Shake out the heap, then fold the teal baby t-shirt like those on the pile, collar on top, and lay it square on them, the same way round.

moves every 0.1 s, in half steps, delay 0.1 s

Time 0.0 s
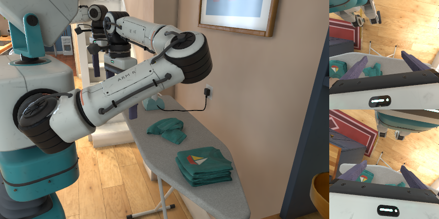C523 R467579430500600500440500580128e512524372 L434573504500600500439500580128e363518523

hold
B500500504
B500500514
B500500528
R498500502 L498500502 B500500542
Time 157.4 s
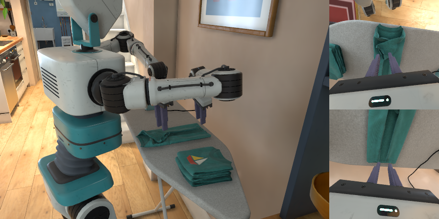C523 R545623514515593535459474587030e545549416 L498622493510599510447497585032e451536548

R498468486e498478488 L488476514496522500500
R498472486498502502500 L488478512496520500503
R498476488 L490480510498516498500
R498480490500502502503 L492484508500512498500
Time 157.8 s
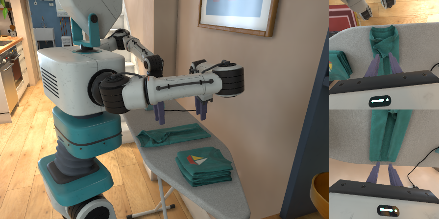C523 R544616511513593534461474588033e544546413 L496617496512599506461500592035e446535554

R498486492500502502500 L496490506500510500500
R498492496 L498492504e492492506
R500496498 L498496502500502500500e496492502
Le498494500
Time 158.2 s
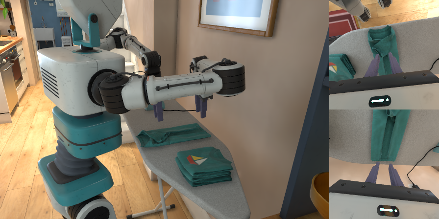C523 R544613510513593534462473589036e544545412 L495614497513599505467500594035e444534555

hold
hold
hold
L500500502 B500500499
R502500498 B500500497
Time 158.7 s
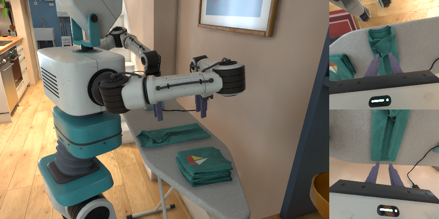C523 R544613509513593534462473589036e544545412 L495614497513599505467500594035e444533555

R502500496 L498500502 B500500495
R502500494500502500500 L498500504500498500500 B500500494
R504500494 L496500506 B500500493
R504500494 L496500506500498500500 B500500491
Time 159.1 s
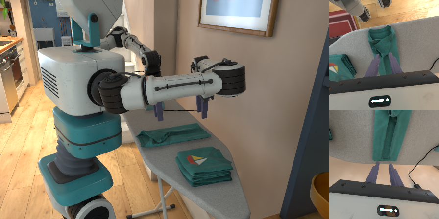C523 R545613506514593533464473589036e543545409 L495614497513599505468500595035e446533556

R502500492500502500500 L496500508500496500500 B499500488
R502500492 L494500510500496500500 B499500487
R504500492 L492500512500496500500 B500500486
L492500514500496500500 B500500484
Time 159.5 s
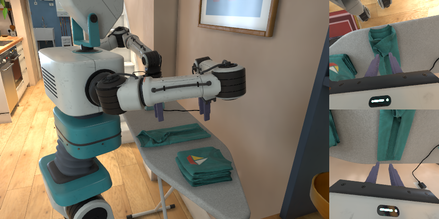C523 R547613500515593533468473591036e542545402 L495614496513599504469500595035e448533556

R504502496500502502500 L493500516500494500500 B500500483
R502500494 L491500516500494500500 B500500482
R502500494500502500500 L489500516500494502500 B499500481
R502500494 L489500518500492502500 B499500479
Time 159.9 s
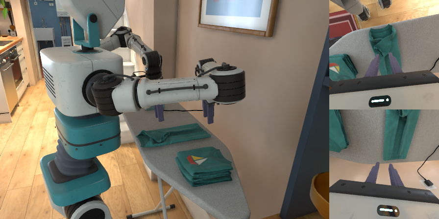C523 R551613491517593532475473593036e538545394 L496614495513599504470500595035e451533557

L489500520500492500500 B500500478
R500500496 L489500522500492500500 B500500478
L489500524500492500500 B499500478
R500500498498502500500 L487500522500492500500 B499500477
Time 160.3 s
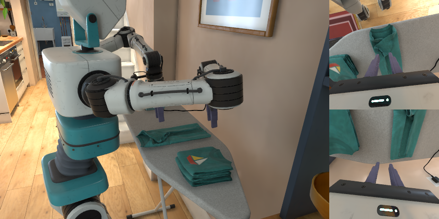C523 R553613482519593531481473594036e534545385 L496615495513599504471500596035e455533558

R500500496 L485500523500490500500 B500500476
L487500524500490500500 B500500476
R502500498 L487500526500490500500 B499500476
L485500527500490500500 B499500476
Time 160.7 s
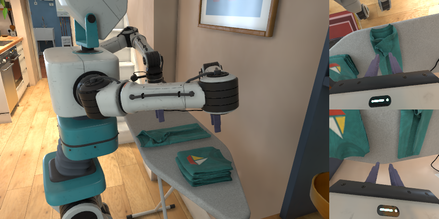C523 R555613471521594528489474596036e529545377 L497614495513599504471500596035e459533560

L485500525500492500500 B500500477
R500500502 L487500526502492500500e482494515 B500500477
L487500526502490500500e482494515 B499500477
L485500523500490500500e481496519 B499500478
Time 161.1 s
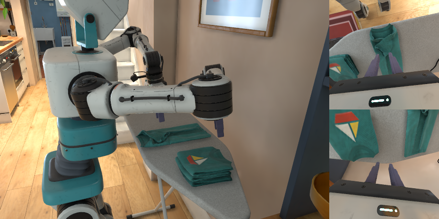C523 R556613460524594526497474596036e523545369 L497614495514599504471500596035e462533561

R498500502 L485500525500492500500e481498519 B500500479
L487500524500492502500e481498519 B500500479
R500502504 L487500522500492502500 B500500480
R500500502500498500500 L487500522500492500500 B499500481
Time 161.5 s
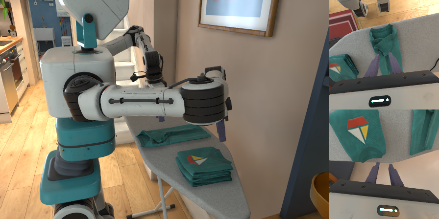C523 R556613453525594525502474596036e518545363 L497614495513599504471500596035e465532562

R500498504 L487500522500492500500 B499500483
R500500506 L489500520500492500500 B500500484
R500500506 L491500518500492500500 B500500485
R500500506500498500500 L491500518500492500500 B500500486
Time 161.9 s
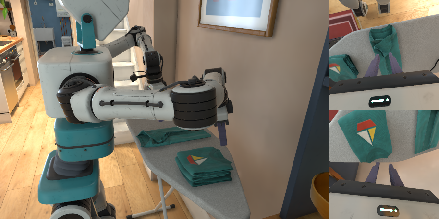C523 R556613446526594524507474596036e513545359 L496614495513599504470500595035e467533564

R500500506 L491500516500494500500 B500500488
R500500506 L490500514502496500500 B500500490
R500500506 L492500514502496500500 B499500492
R500500508500498500500 L494500510500496500500 B499500493
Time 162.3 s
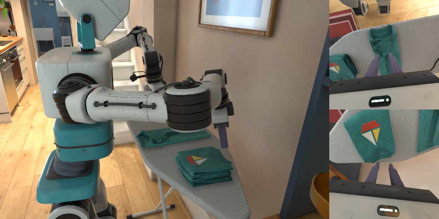C523 R556613443527593523509474596036e511545357 L496614496514599505469500595035e468533565

R500500508 L494500508500496500500 B500500495
R500500508 L496500508 B500500497
R502500508500498500500 L496500506500498502500
R500500506 L496500504
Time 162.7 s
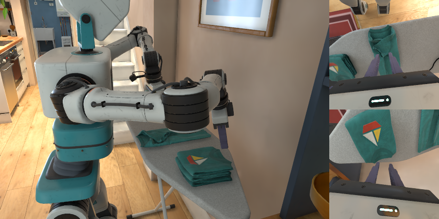C523 R556613443527593523509474596036e510545357 L495614497513599505468500595035e468533565

R500500506 L498500502500498500500
R500500504 L500502502
hold
hold
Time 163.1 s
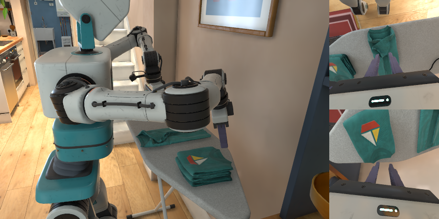C523 R556613444527593523508474596036e511545358 L495615498513599505467500594035e468533566

R496500502 L500500500500502500500
R492500502500502502500 L498500500500504500503
R486500504500506504500 L496500502500508500500
R480500509500508506503 L494500502498512500500
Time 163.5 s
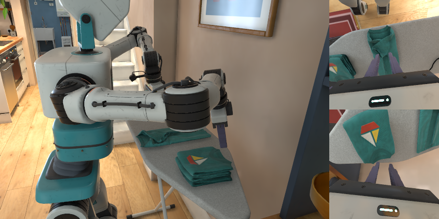C523 R554613444526594523510474596036e511545358 L494615498513599504469500595035e467533566

R474502511500510508500 L492502504498516502500
R468502513500512510500 L492502504498518502500
R462502515500514510500 L490502504498522502500
R458500515500516512500 L490502506498524502500
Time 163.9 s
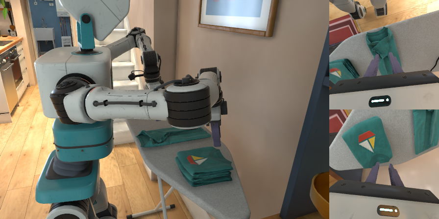C523 R548614447522595521520474595039e512544361 L493615498512599501482501598038e464535569

R455502518500518512500 L488502506498526502500
R453502520500518514500 L486502506498528502500
R449502522501520516500 L486502506498532502500
R445502522501520516500 L486502508498532502503
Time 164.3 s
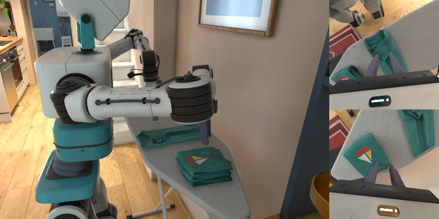C523 R538614451516597519535476591039e514543365 L490615500511599497503502600038e460538573

R443504522501522516500 L486502508498532502500
R443504524501522516503 L484504507498534502500
R443504524501522516500e507492524 L484504507498536502500e480506513
R441504524501522516500 L484504507498536502500e480504513
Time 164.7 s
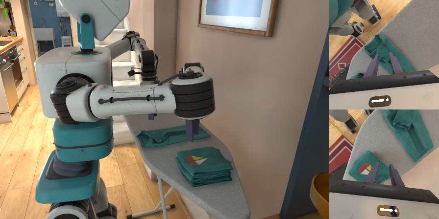C523 R524615456506598517554482582039e515542370 L486616502508599493532504595041e456540577

R441504524501522516500 L484504507498534502500
R443502524501522516500 L484504507498534504500
R443504524501522516500 L484504507498534504500
R445504524502522514500 L484504507498532502500
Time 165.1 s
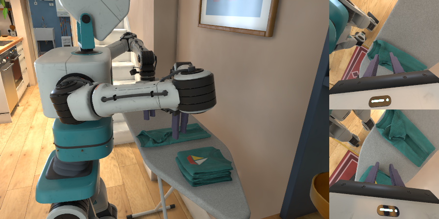C523 R513615461498598517568488573039e517542375 L483617503503599490553507585041e452543579

R447504522502520514500 L484504507498532502500
R449504522500520512500 L486504504498530502503
R453506522500518512500 L488504504498528502500
R459506519500516510500 L488506504498526502500
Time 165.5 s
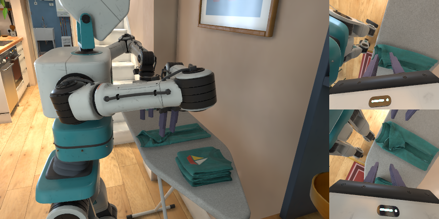C523 R501616466492598519579495561042e518543380 L480618504499599488571509570041e450545581

R463506517500514508500 L488506502498522500500
R465504517502514506503 L488506500500520500500
R471504517502512504500e501494518 L490504500500518500500
R478506515500510504500e501492518 L492506498500514500500
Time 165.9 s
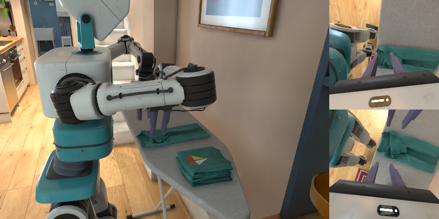C523 R493618470489597521586499551043e518542384 L477619505497599487582510556044e449546582

R480510513500508502500 L492508498500512500500
R482512511500506500500 L492510498500510500500
R484516511500506500500 L492514496500510500500
R486520510500506500500 L492518496500510500500e504500500
